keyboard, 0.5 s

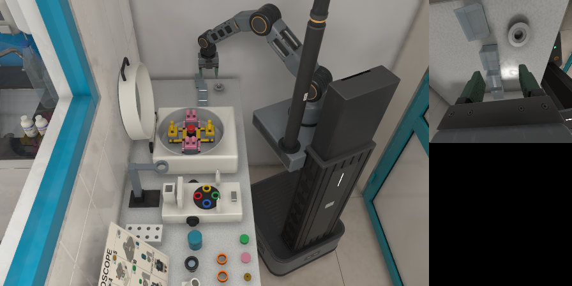R -35 1090 1437, 0 100 1, 100 0 10, 65. Base. Camera 1228, 0 75 67, 100 0 0

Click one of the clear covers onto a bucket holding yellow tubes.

> a25 f47 s5 k1 e3
